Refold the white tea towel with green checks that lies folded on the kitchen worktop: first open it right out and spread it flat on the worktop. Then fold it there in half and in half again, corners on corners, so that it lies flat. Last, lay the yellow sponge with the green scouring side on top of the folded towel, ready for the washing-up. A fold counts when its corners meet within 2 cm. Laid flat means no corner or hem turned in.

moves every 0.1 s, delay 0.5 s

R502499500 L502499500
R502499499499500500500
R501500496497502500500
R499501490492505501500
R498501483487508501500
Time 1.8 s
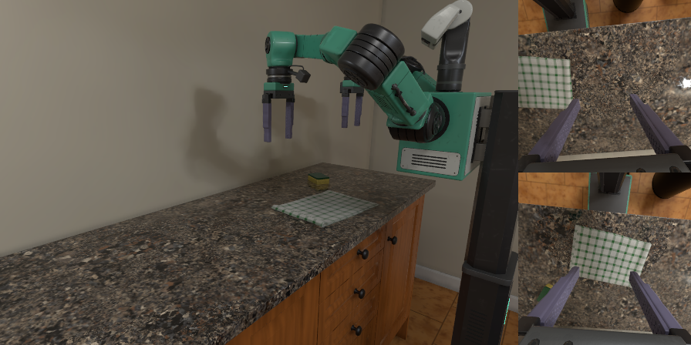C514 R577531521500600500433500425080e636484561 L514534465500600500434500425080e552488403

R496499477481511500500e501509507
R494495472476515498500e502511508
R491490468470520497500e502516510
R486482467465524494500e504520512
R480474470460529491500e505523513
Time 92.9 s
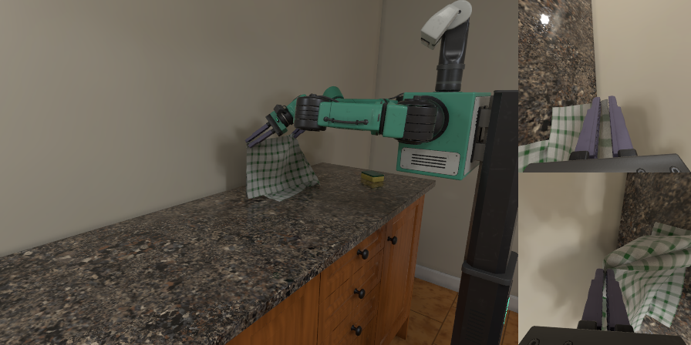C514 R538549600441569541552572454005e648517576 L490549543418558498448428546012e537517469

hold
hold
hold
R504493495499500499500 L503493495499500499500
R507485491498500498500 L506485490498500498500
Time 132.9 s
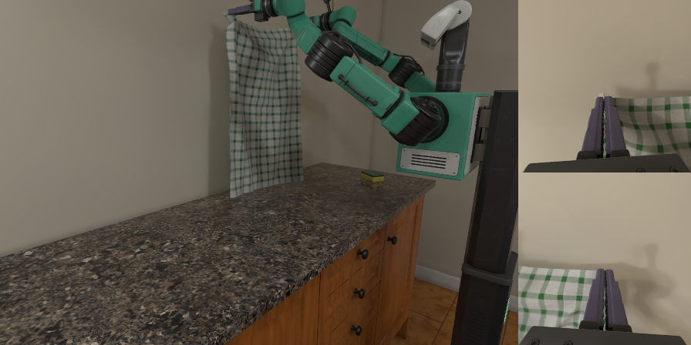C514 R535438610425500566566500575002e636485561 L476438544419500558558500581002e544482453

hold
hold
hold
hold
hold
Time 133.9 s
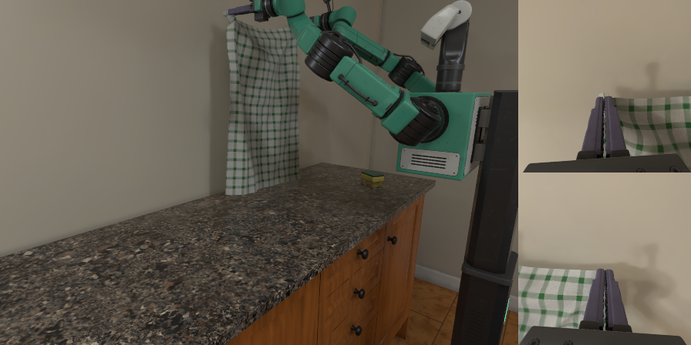C514 R534438610425500566566500575002e636485561 L476438544419500558558500581002e544482453

hold
hold
hold
hold
hold
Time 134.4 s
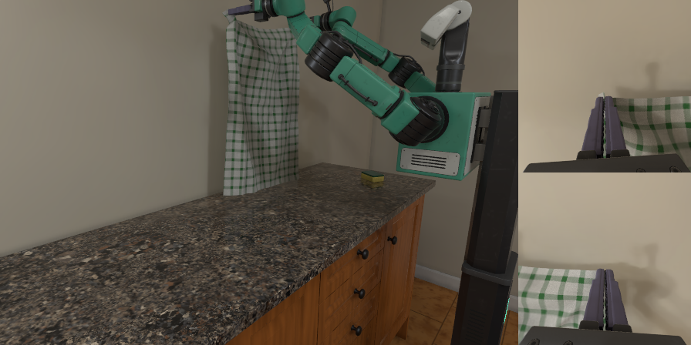C514 R534438610425500566566500575002e636485561 L476438544419500558558500581002e544482453

hold
hold
hold
hold
hold
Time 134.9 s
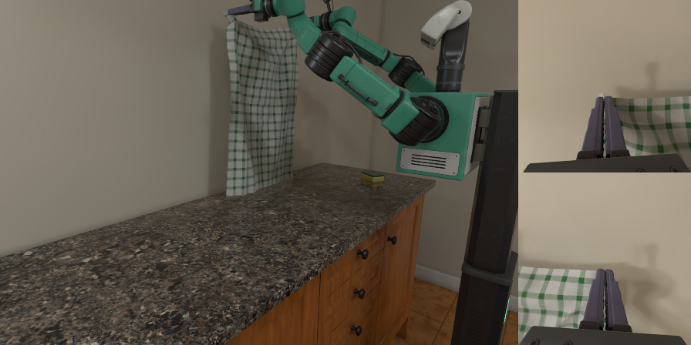C514 R535438610425500566566500575002e636485561 L476438544419500558558500581002e544482453

hold
hold
hold
hold
hold
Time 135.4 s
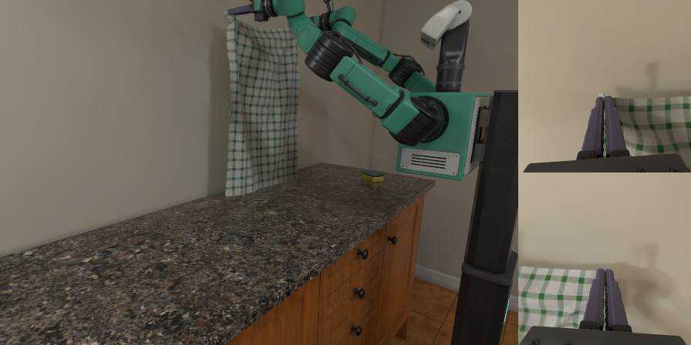C514 R534438610425500566566500575002e636485561 L476438544419500558558500581002e544482453

hold
hold
hold
hold
hold
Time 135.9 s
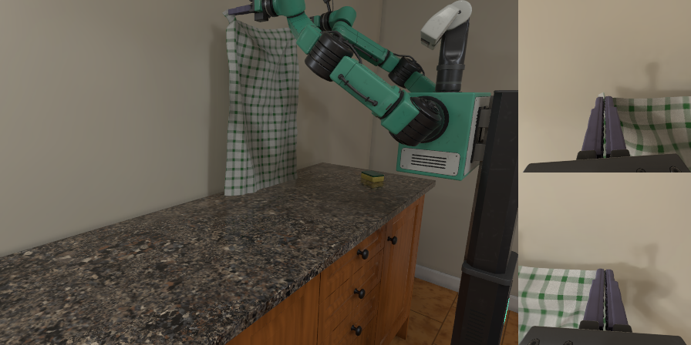C514 R534438610425500566566500575002e636485561 L476438544419500558558500581002e544482453

hold
hold
hold
hold
hold
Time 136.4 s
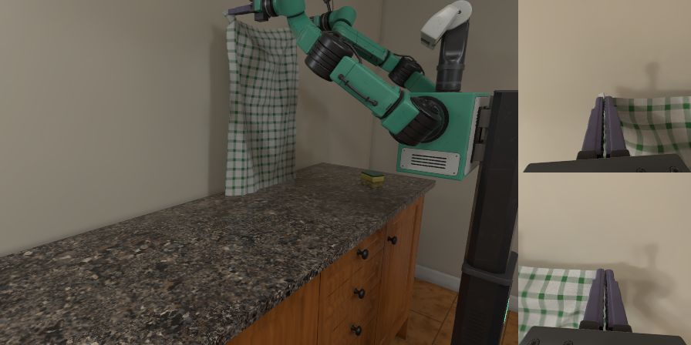C514 R535438610425500566566500575002e636485561 L476438544419500558558500581002e544482453

R503507497498500498500e504499501 L503508497499500498500
R506517495496500496500e509500504 L505517495497500496500
R512528490494500493500 L511528489494500492500
R518536484491500490500 L518536483492500489500
R526538478490500489500 L525538477491500488500
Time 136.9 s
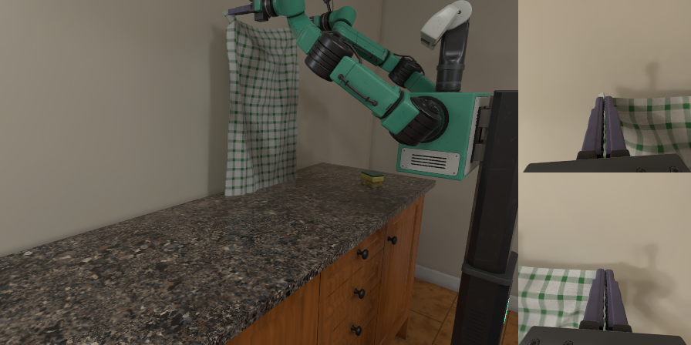C514 R535438610425500566566500575002e636485561 L476438544419500558558500581002e544482453

R531537473489500488500 L530537472490500487500
R533536471489500487500 L533536470490500486500e500500476
R533536470488500487500 L534536470490500486500
R533536470488501487500 L534536470490499486500
R533536470488501487500e518500501 L533536470489499486500
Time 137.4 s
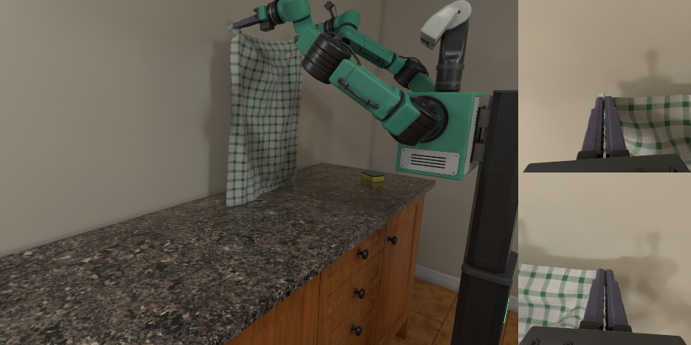C514 R541453604426518565566500575002e646487566 L483453538420518557558500581002e540485442

R534536470489500487500e518500500 L533537470489500486500
R535536470489500487500e517501500 L534536469490500485500
R535535469488500487500 L535535469490500485500
R534535469488500487500 L535536469489500486500
R533537470487500486500 L533538470489500485500
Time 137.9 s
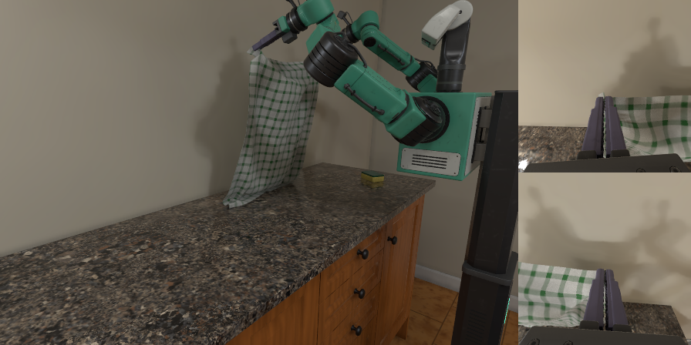C514 R559473589433546559566500575002e657489568 L500473523427545552558500582002e540486430

R532539471487500485500 L532539471489499484500e502504487
R530541472486500485500 L531540472488499483500e502504488
R530542472486500485500 L531541472487500483500e501507489
R531542472486500485500 L532542472488500483500e500509490
R531541472486500484500 L532541472488500483500
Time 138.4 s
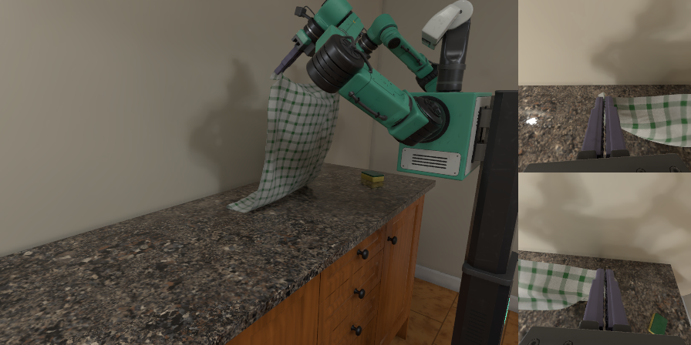C514 R577492573447570547566500575002e666491569 L518493507442570542558500581002e540490420

R529539473486500485500 L530539473488500484500
R527535475487500487500 L527536475489500485500
R521527480490500490500 L521527481492500488500
R514518488494501493500 L514517488494500492500
R502512498e499500500 L503511499
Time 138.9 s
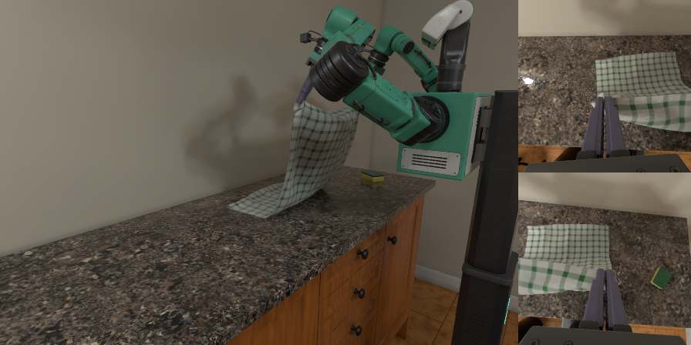C514 R593515559469591528566500575002e671495570 L534515493466591524558500581002e541495413

R491510508 L492510509500500500500
R480513518501500502500 L480515518502500502500
R472520525502499503500 L472520525503500503500e494503510
R469525527504499504500 L470524528503500504500e494503511
R470527527505500505500 L470526527504500506500
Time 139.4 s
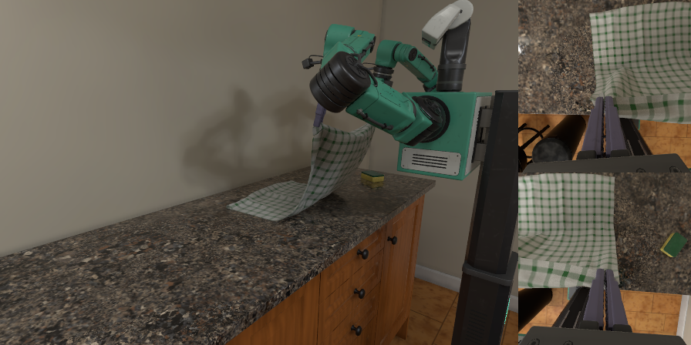C514 R601528551484598515567500575002e674498570 L543528485483598512558500581002e540499411

R473528524505500506500 L473529524505500507500
R476529522506500507500 L476530522506500507500
R477530521506500507500e496512504 L477530521506500507500
R476531521506500507500e494509503 L477531521505500507500
R476531522506500507500e492511503 L476531522505500507500
